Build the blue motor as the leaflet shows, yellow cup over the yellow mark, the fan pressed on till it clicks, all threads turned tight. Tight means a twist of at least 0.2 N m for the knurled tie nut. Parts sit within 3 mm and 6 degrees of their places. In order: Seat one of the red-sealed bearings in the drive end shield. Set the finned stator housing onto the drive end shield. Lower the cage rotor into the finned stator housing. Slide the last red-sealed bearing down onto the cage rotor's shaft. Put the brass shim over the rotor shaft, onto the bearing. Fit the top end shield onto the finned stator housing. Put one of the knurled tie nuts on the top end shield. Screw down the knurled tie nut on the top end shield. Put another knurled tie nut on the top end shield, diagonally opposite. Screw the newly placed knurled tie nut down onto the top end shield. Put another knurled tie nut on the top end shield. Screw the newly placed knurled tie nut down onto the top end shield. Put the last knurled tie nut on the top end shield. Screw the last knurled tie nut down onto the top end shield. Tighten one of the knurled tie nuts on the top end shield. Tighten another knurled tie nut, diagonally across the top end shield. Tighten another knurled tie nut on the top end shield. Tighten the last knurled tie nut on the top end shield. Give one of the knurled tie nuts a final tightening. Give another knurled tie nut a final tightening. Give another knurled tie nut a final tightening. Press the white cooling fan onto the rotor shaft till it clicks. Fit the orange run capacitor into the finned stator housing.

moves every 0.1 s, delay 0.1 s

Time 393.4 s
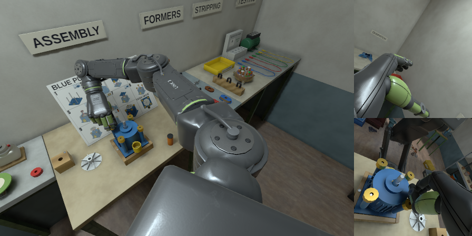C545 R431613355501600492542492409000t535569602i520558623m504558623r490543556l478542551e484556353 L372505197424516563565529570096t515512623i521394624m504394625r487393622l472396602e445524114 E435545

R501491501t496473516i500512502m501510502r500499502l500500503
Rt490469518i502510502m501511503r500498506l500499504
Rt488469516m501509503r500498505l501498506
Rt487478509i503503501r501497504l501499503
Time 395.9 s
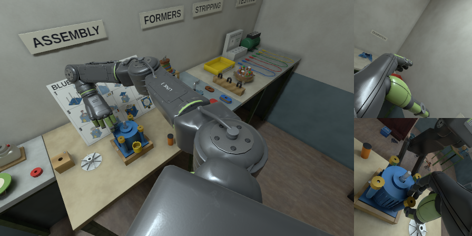C545 R431615354503600493565493424020t515529624i523565625m506565625r490540566l479539559e479557350 L373505197424517563565529570096t515512623i521394624m504394625r487393622l472396602e445524114 E435545

Rt502518495i499492498m500493498r500500499l500500499
Rt505540480i497482492m499484491r500500497l500500498
Rt509553465i496474487m498477486l500500497
Rr500500497
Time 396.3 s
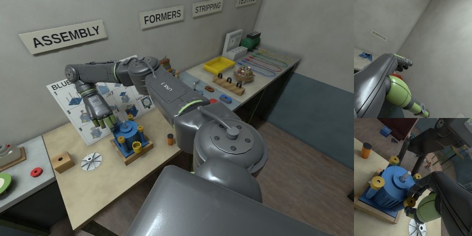C545 R431615355503600493565493424017t514530624i523562625m506562625r490541564l479539558e479557350 L373505197424516563565529570096t515512623i521394624m504394625r487393622l472396602e445524114 E435545

Rt510551466i495473487m498474485r500500497l501501497
hold
Rr500500497l501501498
Rt510549468i493476488m498475486l500500498
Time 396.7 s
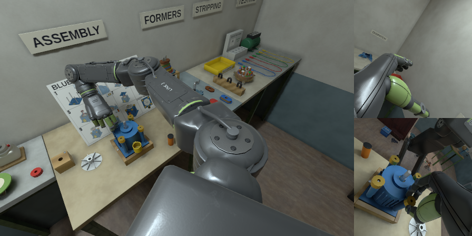C545 R431615354502600493565493424014t514533623i526561624m506562624r490541561l479540555e479557350 L373505197424517563565529570096t515512623i521394624m504394625r487393622l472396602e445524113 E435545

Rt509547471i493477490m499477488r500501497l500500498
R502498499500501500500t509545473i493478490m499478488l500500498
R502499499500508500500t508543475i493480491m499479489l500501498e501499502
R502499499500515500500t508541478i492481492m500480490r499501498
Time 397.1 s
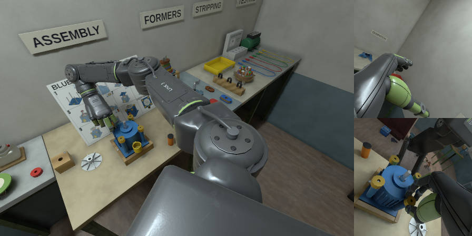C545 R431615355502600493561493421014t514533623i526561625m506562624r490541557l479540552e480556350 L373505197424517563565529570096t515512623i521394624m504394625r487393622l472396602e445524113 E435545

R501499499500518500500t509540479i494481492m499481490
R502499500500518500500t510538480i493482492r499501499l500501499
R500499498499511501500t513537481i496482492m501481490r500501499
R498499497500504501500t511538479i498482492m504479489
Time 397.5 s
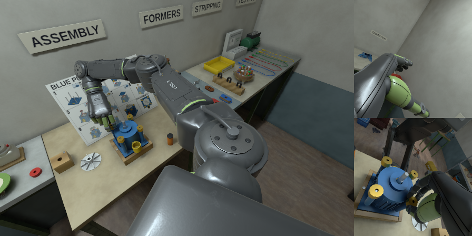C545 R432615355501600492543493410013t514533623i523560624m501563625r490542556l478541551e483556352 L373504197424516563565530570096t515512623i521394624m504394625r487393622l472396602e445524113 E435545

Rt510544473i497479490m502475486
R499499498500501500500t508545472
Rt508544473
Rt513543474i494481491
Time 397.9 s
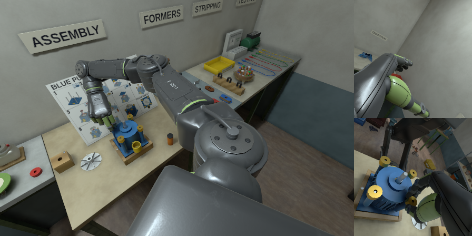C545 R432615355501600492542493409013t515533623i525558624m509565625r490543556l478542551e484556353 L372504197424517563565529570096t515512623i521394624m504394625r487393622l472396602e445524114 E435545

Rt518542474
Rt519542474
Rt508521482
Rt499507493i502491495
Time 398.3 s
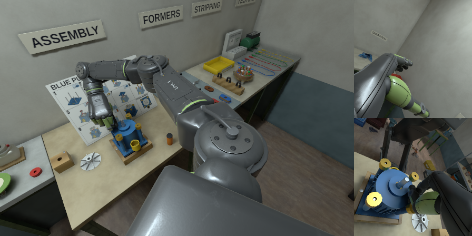C545 R432615354502600492542492410000t534571601i518548620m506552620r490543556l478542551e483557354 L372504197424516563565529570096t515512623i521394624m504394625r487393622l472396602e444524114 E435545

Rt496503498
Rt495502500
Rt495502499i500493496
hold
hold
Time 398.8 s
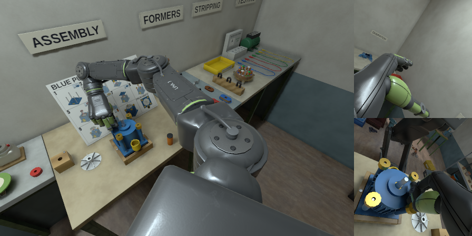C545 R432615354502600492542492410000t534574599i521547619m507553621r490543556l478542551e483557353 L372504197424516563565529570096t515512623i521394624m504394625r487393622l472396602e444524114 E435545

R495494503t498501499i499496498m499492495
R495491504t501500500i499500501m500499500
R495487504500500501500t502498500i498502501m500501500
R495485503t501495501i499501499m499501498
R495486502t498479513i499508500m499505498r500499502l500499501
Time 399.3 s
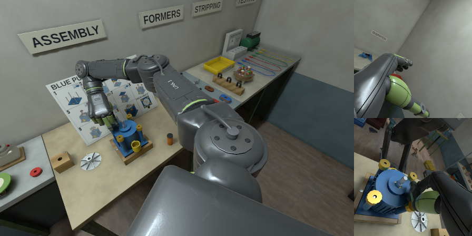C545 R432614355502600492542491410000t536575598i520555623m508561625r490543556l478542551e484556353 L372504197424516563565529570096t515512623i521394624m504394625r487393622l472396602e444524114 E435545

R497491501500500499500t491469519i501514503m500509501r500498506l501498505
R500495500t488467519m500510503r500499504l500499504
Rt487471514i501509503r500499503l501498504
Rt489479508i500505501m499502501r500499505l500499504
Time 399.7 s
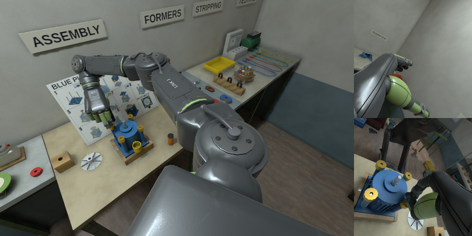C545 R431610355502600492542491410004t529547616i520565624m507568624r490541560l478540554e484555352 L372505197425517563565529570096t515512623i521394624m504394625r487393622l472396602e446524114 E435545

Rt492486504i500504501l501499504
Rt494492502r500500504
Ri502501500m500501500
Rr500500501l500500501
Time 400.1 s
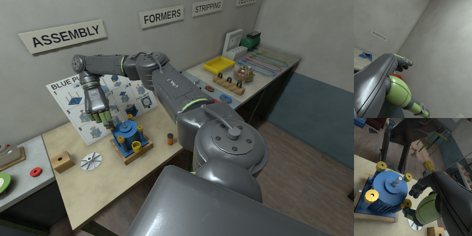C545 R431609355502600492542492410029t518525624i520570626m506570625r490540565l479539559e483555353 L373504197424516563565529570096t515512623i521394624m504394625r487393622l472396602e445524114 E435545

Ri503500500
R502498500
R503492500500503501500i501500500m500499500
R506486499501507501500t499500500i501500499e514491507
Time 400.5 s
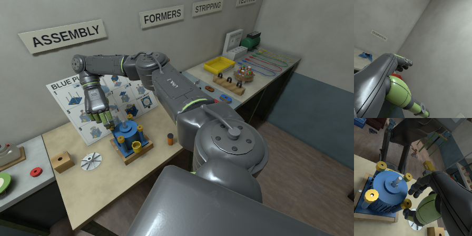C545 R432609355502600492542492409032t516523624i523570626m506570625r490540566l479539559e485554353 L373504197424517563565529570096t515512623i521394624m504394625r487393622l472396602e445524114 E435545

R514483499502517502500e534488514 Le500498500
R522483498503528502500e555489518
R530487497502538502500e572495517
R534489497501545502500e583498510
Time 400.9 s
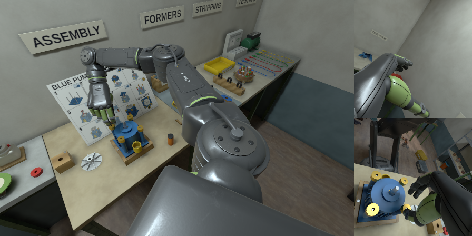C545 R437604355498600494519495402031t515523624i524570625m506569625r490540566l479539559e499550358 L373505197425517563565529570096t515512623i521394624m504394625r487393622l472396602e446524114 E435545

R535491497499548501500e585500501
R534493496498548501500
R533495496497546501500
R530499496497543501500
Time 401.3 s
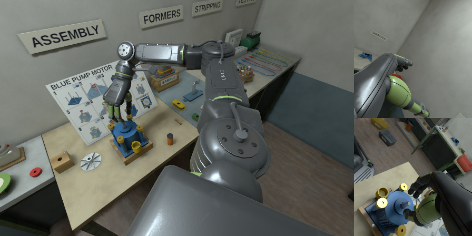C545 R452600354493600497445493417031t515523624i524570625m506569625r490540566l479539559e541551358 L372504197425516563565529570096t515512623i521394624m504394625r487393622l472396602e445523114 E435545

R523512496498533500500
R515525497499521500500
R507531499499511500500
R502529500
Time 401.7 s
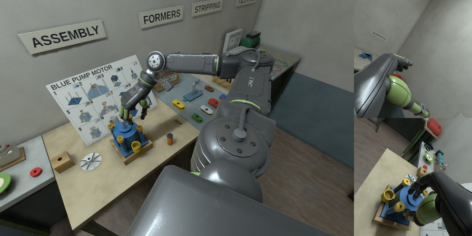C545 R461607353491600497415491448031t515523624i524570625m506569625r490540566l479539559e555553352 L372504197424516563565529570096t515512623i521394624m504394625r487393622l472396602e444524114 E435545

R500520500
R500510500
R500503500
hold
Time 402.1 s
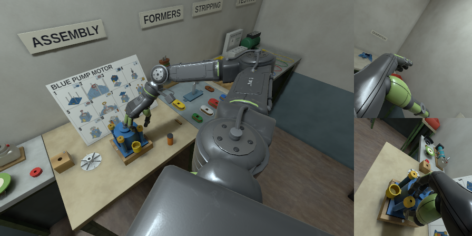C545 R461614353491600497414491450031t515523624i524570625m506569625r490540566l479539559e555553353 L372504197424517563565529570096t515512623i521394624m504394625r487393622l472396602e445523114 E435545

hold
R500499499
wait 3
R499499499
hold
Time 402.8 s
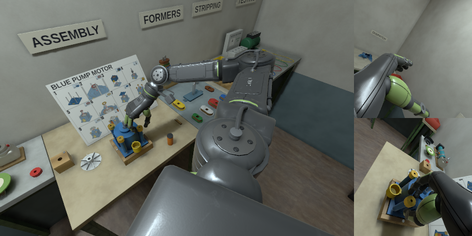C545 R461614353491600497414491449031t515523624i524570625m506569625r490540566l479539559e555553353 L372504197424516563565529570096t515512623i521394624m504394625r487393622l472396602e445523114 E435545

hold
hold
Rt500511500i500490500m500489500
hold
Rt500505500i500495500m500496500
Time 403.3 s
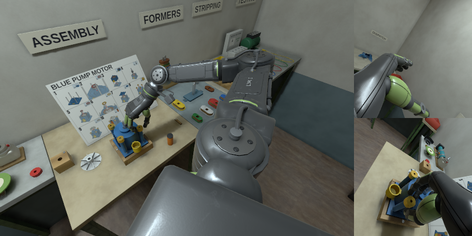C545 R461614353491600497414491449022t515528624i524566625m506564625r490540566l479539559e555553353 L372504197424516563565529570096t515512623i521394624m504394625r487393622l472396602e445523114 E435545

Rt502515495i499495498m499495497r500500499l500500499
Rt504536483i497485494m499485491r500500497l501500498
Rt508551467i496475488m499475485l501500497
Rt507546472i496477489m499478487r500500497
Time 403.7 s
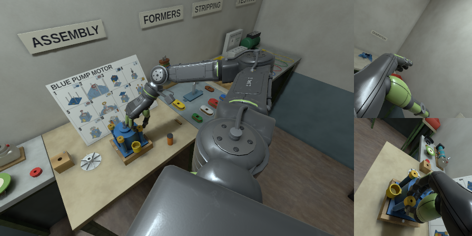C545 R461615353491600497414491449015t515533623i523564625m505562624r490540563l479539558e555553353 L372504197424516563565529570096t515512623i521394624m504394625r487393622l472396602e445523114 E435545

Rt508548468i497474488m499476486r500500497l501500497
Rt508547468i499473487r500500497
Rr500500497l500501498
Rr500500497l500500498
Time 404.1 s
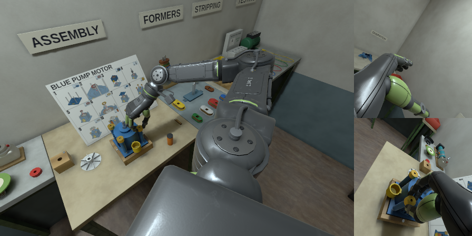C545 R461615353491600497414491449015t516533623i522564625m506562624r490540560l479539554e555553353 L372504197424517563565529570096t515512623i521394624m504394625r487393622l472396602e445523114 E435545

hold
R499499498500504500500t506547469r500501498l500501498
R499499498500512500500
R499499499500517500500
R499499500500518500500i497474488r499501499l500501499
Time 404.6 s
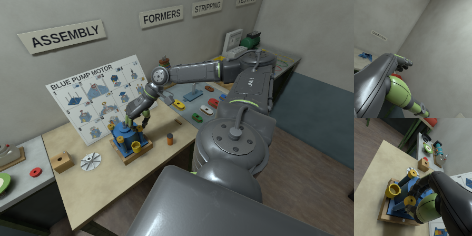C545 R461615353491600498409491459015t514533623i523563624m507563624r490541558l479540552e557553351 L372504197424516563565529570096t515512623i521394624m504394625r487393622l472396602e445523114 E435545

R499499500500515500500
Rt511547469i496476489m498474485r500501499l500501499
hold
Rt512545471i493481491r500502499
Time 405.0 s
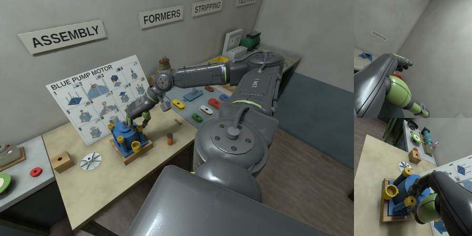C545 R461615353491600499404491475013t511533623i527560624m507563624r490541557l478541551e559553350 L372504197424516563565529570096t515512623i521394624m504394625r487393622l472396602e445523114 E435545

Rt512542474i491490495m499475486
R497498501500503500500t511538478m500478488
R497498502501508500500t512538478i493485493m501476487e504502497
R497498503501508501500t513542475i494482492m498474486
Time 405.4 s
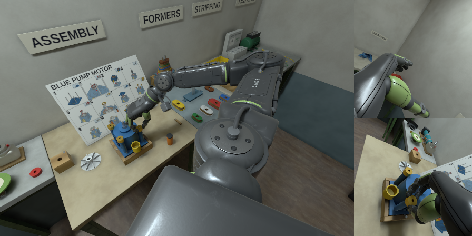C545 R461615353491600498403491476013t511534622i527560624m506565625r490543556l478542551e559553350 L372504197424516563565529570096t515512623i521394624m504394625r487393622l472396602e444523114 E435545

R499497501500504501500t512544473i494477490
Rt513546469i495475488m500475485
Rt512546470m498474485
R499498500t511547469i500472487
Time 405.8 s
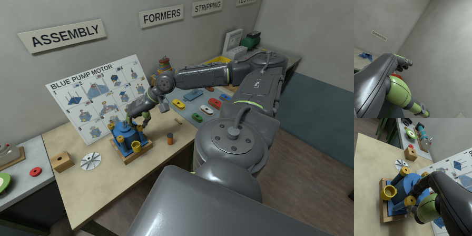C545 R461614354490600499402490483015t514533623i520564625m506561624r490543556l478542551e561553349 L372504197424516563565529570096t515512623i521394624m504394625r487393622l472396602e445523114 E435545

Rt516546469m499479487
Rt518546469m500482489
Ri495471486m500484490
Rt514544470m499492494
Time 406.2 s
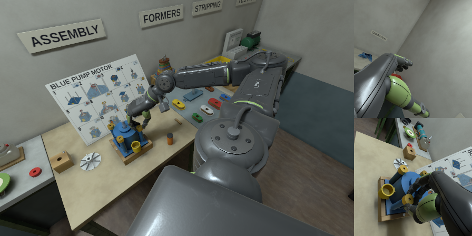C545 R461614354490599500402490483006t520534623i526566625m505546616r490543556l478542551e561553349 L372504197424517563565530570096t515512623i521394624m504394625r487393622l472396602e445523113 E435545

Ri494468485
hold
hold
hold
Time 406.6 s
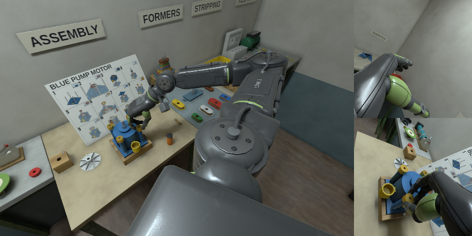C545 R461614354490599499402490483000t530538621i522567625m504538610r490543556l478542551e561553349 L372504197424516563565529570096t515512623i521394624m504394625r487393622l472396602e445523113 E435545

hold
hold
hold
hold
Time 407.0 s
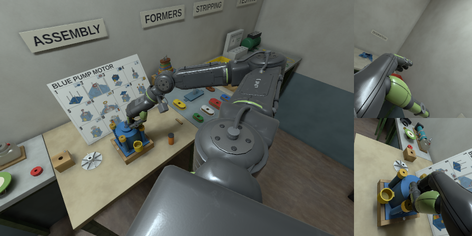C545 R460614354490599500402490483000t535573598i521554621m504538610r490543556l478542551e562553350 L372504197425517563565529570096t515512623i521394624m504394625r487393622l472396602e446523114 E435545

hold
R506497500t486465524i504518504m502528514r500497510l501498508
R506494500t486453527i505521505
R506490500t488454524i505522504m501526512l500498507
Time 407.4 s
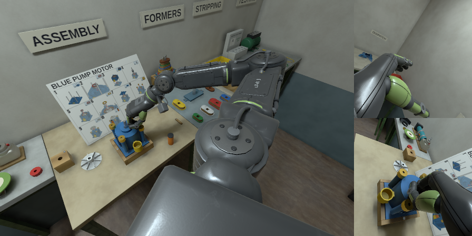C545 R461613354490599500402490483000t532565607i521561623m506548616r490541561l479540555e562552349 L373504197425517563565529570096t515512623i521394624m504394625r487393622l472396602e446523114 E435545

R503490499t487471509i502508501m500521507r500500502l500500502
R501493499500500500500t489481503i499497499m500509502r500500501l501500501
R499494499t492491501m500503500l500500501
R499496499t498498500
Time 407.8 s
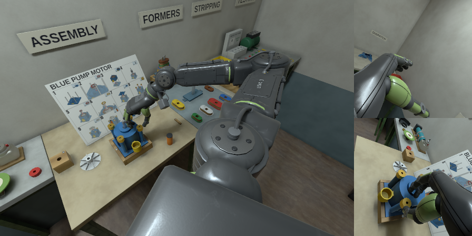C545 R461610353489599500402489483033t517525624i525575626m506572626r490540566l479539559e562552349 L372504197424516563565529570096t515512623i521394624m504394625r487393622l472396602e445523114 E435545

Ri500498500m500498500
Ri500499500
hold
R500499500
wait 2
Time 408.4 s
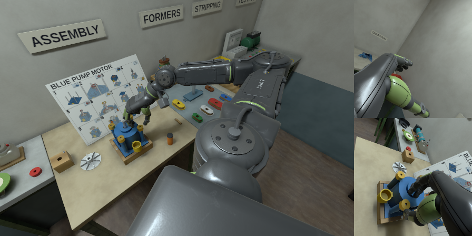C545 R461609353489599500402489483032t515523624i524571625m506570625r490540566l478539560e562552348 L372504197424516563565529570096t515512623i521394624m504394625r487393622l472396602e445523114 E435545

R500502500500495500500
R501504500500489500500
R501508501500483500500
R501510502500479499500
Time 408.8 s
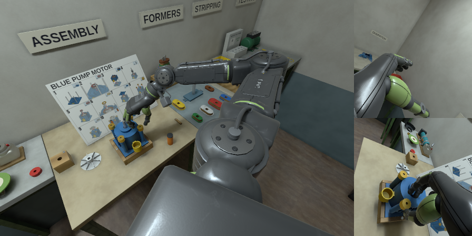C545 R461610354489599499404489473032t515523624i524571625m506570625r490540566l478539560e561553349 L372504197424516563565529570096t515512623i521394624m504394625r487393622l472396602e445523114 E435545

R500509501500481499500
R500506500500486500500
R501503500500492500500
hold
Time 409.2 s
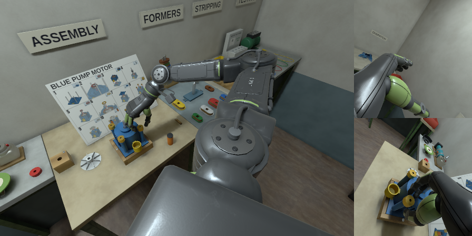C545 R461614354491599496414490450032t515523624i524571625m506570625r490540566l478539560e556553352 L372504197424517563565529570096t515512623i521394624m504394625r487393622l472396602e445523114 E435545

hold
hold
Rt500506500i500494500m500494500
Rt501506499i499496499m500497499
Rt502524493i498488497m500489496r500500498l501500498
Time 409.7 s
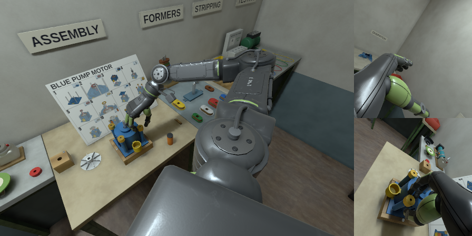C545 R461614354491600496414490449027t515525624i524568625m506567625r490540566l478539560e555553353 L372504197424516563565529570096t515512623i521394624m504394625r487393622l472396602e445523114 E435545

Rt500504500i500499500m500495500r500501500l501500500
Rt499495501i500502500m500497501r500501500
Rt501512497i499493498m500496499r500500499l500500499
Rt504534484i498481494m499486492r500500497l500500498
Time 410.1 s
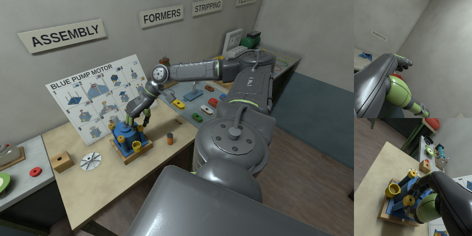C545 R461614354491599496414490449021t515529624i524567625m506563625r490541566l479539560e555553353 L372504197424516563565529570096t515512623i521394624m504394625r487393622l472396602e445523114 E435545

Rt507546473i497474490m499479488l500500497
R500499499t506538479i497478492m499484491r500500497
Rt506539477i496475490m501485492r500500497l501501498
Rt507542473i495470487m502493497l501501498
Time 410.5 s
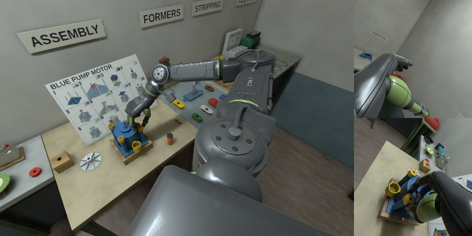C545 R461614354491599496414490450009t516536622i524567625m504553620r490540562l479539557e555553352 L372504197424517563565530570096t515512623i521394624m504394625r487393622l472396602e445523113 E435545

Rt507543470i495468485m501492496r500500497l501501498
Rt507547467i493464483m499491497l500500498
Ri495463483r500500497l500500498
R500499496500501500500m500493499l500500498
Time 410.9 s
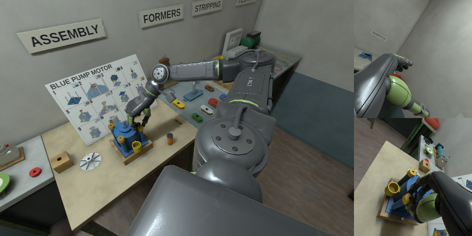C545 R461614354491600496414490449005t515537622i524568625m505546617r490540559l479540554e555553352 L372504197424517563565529570096t515512623i521394624m504394625r487393622l472396602e445523113 E435545

R498499497501508500500t508543471i495465484m501503503r500501498l500501498
R498499497501514499500t507538477i496469488m501506504
R498499496500517499500t505533483i496472490m501509506r499501499l500501499
R498499497500517500500t504527488i497475492m501512507r499501499l500501499
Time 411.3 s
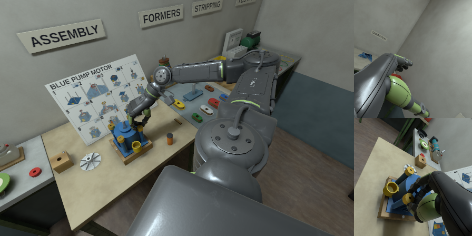C545 R461614355491600498408491462004t514539622i522569626m505546618r491541557l479541552e557553351 L372504197424516563565530570096t515512623i521394624m504394625r487393622l472396602e445523113 E435545

R498499496500511500500t504522491i499478493m501513507
Rt505516494i496481494m501511505r500501499
Rt507509497i496484495m501504501r500502499
Rt508507498i498486496
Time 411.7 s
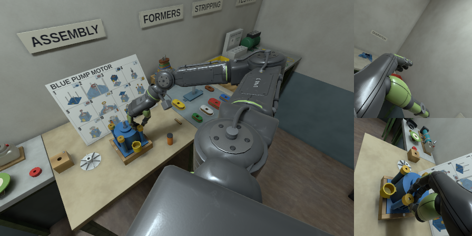C545 R461614355490600499404490475009t510538622i524567626m506558625r490542556l478542551e560552349 L372504197424516563565529570096t515512623i521394624m504394625r487393622l472396602e445523114 E435545

Rt506506498i498489497m500499499r500501500
R499497497t502504499i499497499m500499500r500499500
R500494497t499501499i500502500m499501500
R500490496t500499499i500505500m500503500r500499500
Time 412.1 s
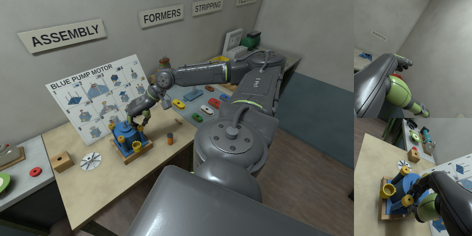C545 R461614354491600499404491475012t510535623i524566626m506559625r490543556l478542551e560552350 L372504197424517563565529570096t515512623i521394624m504394625r487393622l472396602e445523114 E435545

R500487495t500497499i500506500m500505500
R500488496t503489501i500508500m500512500r500500503l500498504
R500492498t504489502i500502500m500509500r500499503l500499503e502504498 Le499500500
Rt504492502i500498500r500498507l501498506
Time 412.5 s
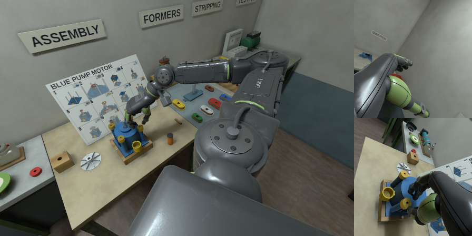C545 R461609353491600499404491474026t511529623i524574626m506567625r490542557l478541553e561552349 L372504197424516563565529570096t515512623i521394624m504394625r487393622l472396602e445523114 E435545

Rt503497501r500499505l500500503
Rl500500503
Rr500500502l500500502
Rr500500502
Rr500500502
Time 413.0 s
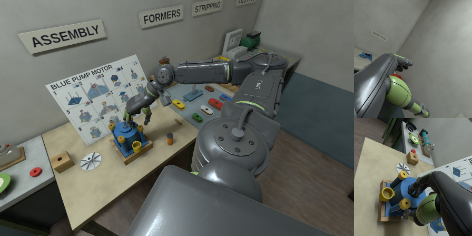C545 R461609353490600499404491475032t515523624i524570626m506570625r490540564l478540558e561553349 L372504197424516563565529570096t515512623i521394624m504394625r487393622l472396602e445523114 E435545

R500499499r500500502l500500501
hold
Rm500499500l501499501
R500497500500496500500
R500496500500491500500
R499499500500485500500
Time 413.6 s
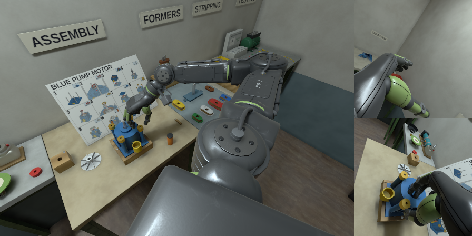C545 R461609353491600499405491471031t515523624i524570626m506570625r490540566l479539559e561553349 L372504197424516563565529570096t515512623i521394624m504394625r487393622l472396602e445523114 E435545

R499504500500483500500
R500509500500486500500
R500513500500491500500
R500511499
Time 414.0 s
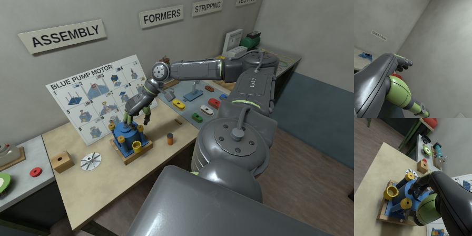C545 R461612353491600497414491450031t515523624i524570626m506570625r490540566l479539560e556553352 L372504197424517563565529570096t515512623i521394624m504394625r487393622l472396602e445523114 E435545

R501507499
hold
hold
R500499499
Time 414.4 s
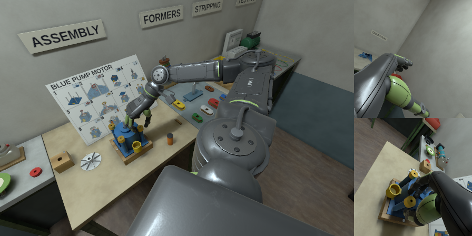C545 R461614353491600497414491450031t515523624i524570626m506570625r490540566l479539560e556553352 L372504197424516563565529570096t515512623i521394624m504394625r487393622l472396602e445523114 E435545

hold
Rt500505500i499493499m500495500
hold
Ri500494500
Rt500504500i500496500m500495500
